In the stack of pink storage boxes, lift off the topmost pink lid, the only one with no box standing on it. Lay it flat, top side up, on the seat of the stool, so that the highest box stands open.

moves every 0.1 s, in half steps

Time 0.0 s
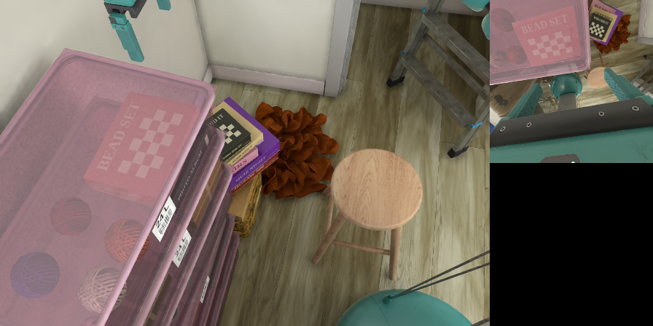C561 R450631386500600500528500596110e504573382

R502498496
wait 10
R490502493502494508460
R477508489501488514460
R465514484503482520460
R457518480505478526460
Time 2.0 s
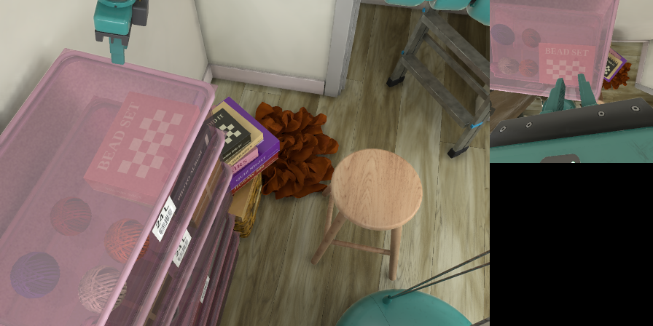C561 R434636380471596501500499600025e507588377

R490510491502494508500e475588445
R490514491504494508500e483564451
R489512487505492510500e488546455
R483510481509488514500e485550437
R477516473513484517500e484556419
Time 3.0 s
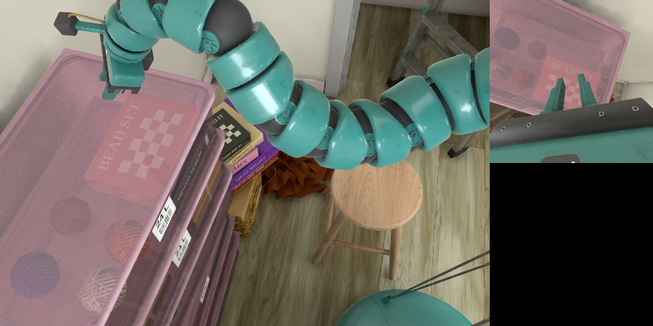C561 R428646368446583511480474594025e502619332

R522514455529490514500
R528514455527492513500e532540391
R534514456527492513500
R534510456529494514500
R537512452529494514500
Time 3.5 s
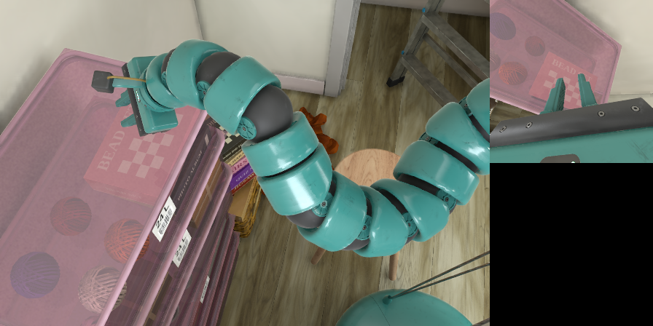C561 R436650357434571525477449583025e512629304

R541512450533492516500e562580425
R541514450533492516500
R539512450533490516500
R535516452533490516500
R531520452533490518500
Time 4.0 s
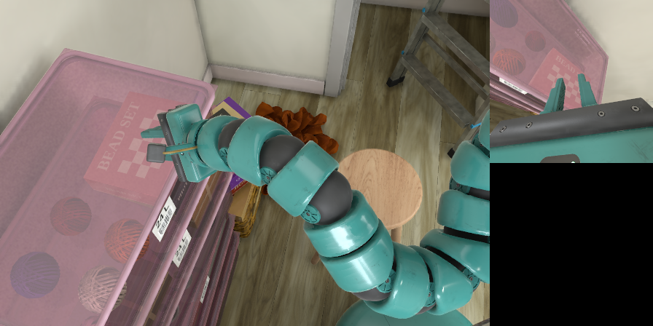C561 R447655345423552537480424562025e533647287

R526526455533490518500
R520528459533490516500
R512530461533488516500
R510534462531488516500
R506536464531488518500e562554503
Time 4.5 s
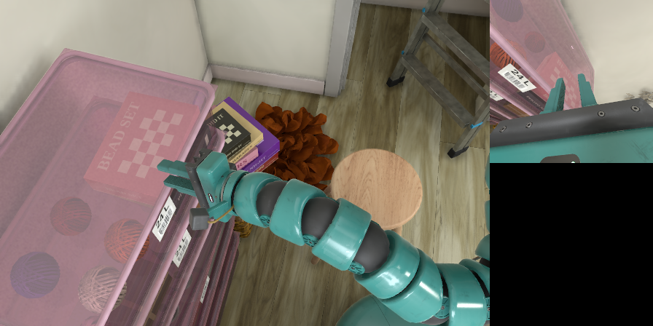C561 R453664336413528541487407535025e554665284

R504540466531488516500
R502542468531486514500
R500542470531486514500
R497542472527488513500
R499532476521490511500
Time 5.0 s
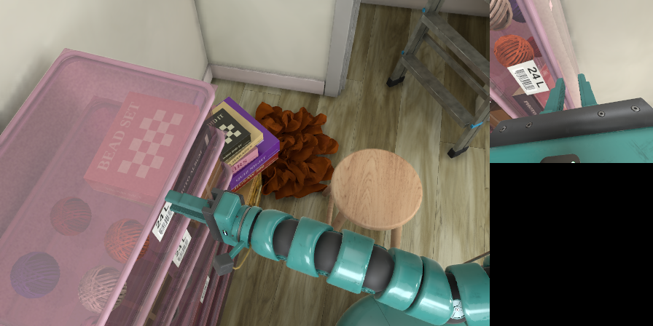C561 R453675328407505536497400506025e565677286

R499518486514492507500
hold
R500502496
hold
hold
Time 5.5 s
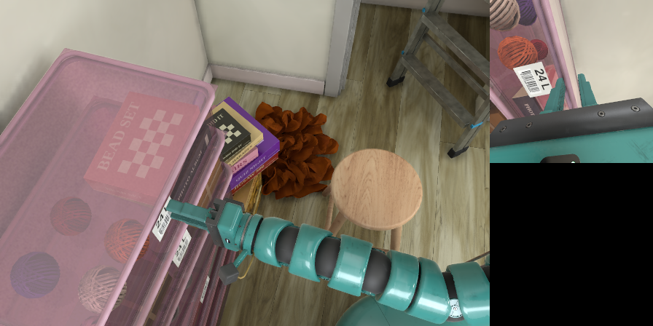C561 R453677326405500533500400500025e566680287

hold
hold
hold
R502500496
hold
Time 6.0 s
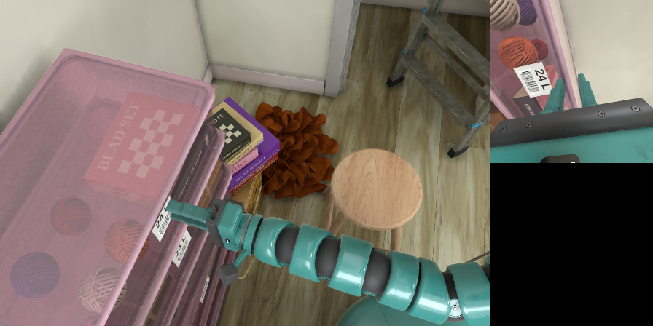C561 R453678326405500533500400500025e566680287

hold
hold
hold
hold
R500498498
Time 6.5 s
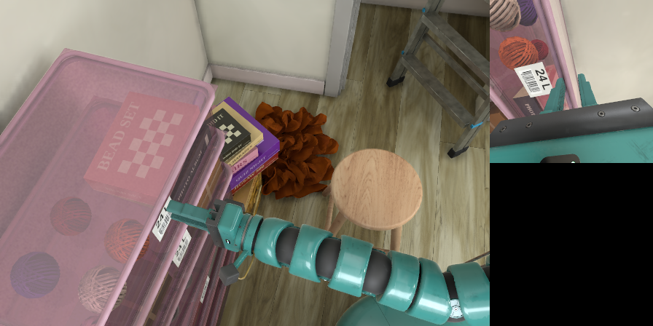C561 R453678326405500533500400500025e566680287

hold
hold
hold
hold
hold
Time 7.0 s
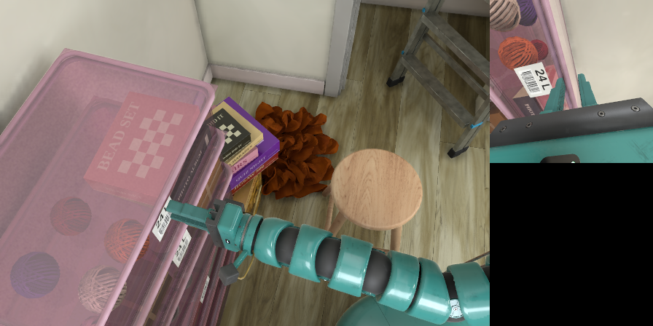C561 R453677326405500533500400500025e566680287

hold
hold
hold
hold
hold
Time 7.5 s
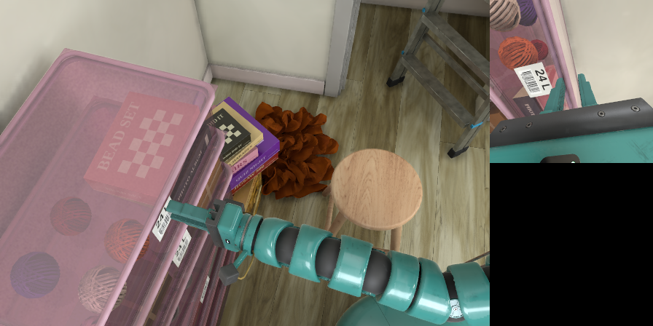C561 R453677326405500533500400500025e566680287

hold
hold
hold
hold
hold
